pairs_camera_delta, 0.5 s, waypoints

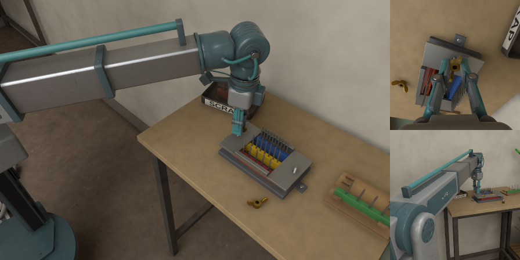R 111 -11 766, 2 71 71, 39 -65 64, 17. Base. Camera 609, -2 -71 -71

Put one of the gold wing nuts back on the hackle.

position x=+0 y=+8 z=+8 rotation rx=+0.0 ry=+0.6 rz=+0.0 grip=-17
